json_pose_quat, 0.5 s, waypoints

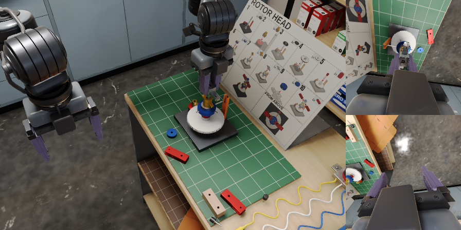R 313 -168 1127, 0 0 -100, 0 -100 0, 94. L 233 210 1035, 0 0 -100, 0 -100 0, 24. Base. Camera 728 -167 1619, -58 31 -75, 48 88 0
{"right": {"position": [0.313, -0.168, 1.127], "rotation": [0.000, 1.000, 0.000, 0.000], "gripper": 0.094}, "left": {"position": [0.233, 0.210, 1.035], "rotation": [0.001, -1.000, -0.002, -0.002], "gripper": 0.024}, "base": [0.000, 0.000, 0.000]}

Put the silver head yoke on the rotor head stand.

{"left": {"position": [0.233, 0.210, 1.024], "gripper": 0.000}}
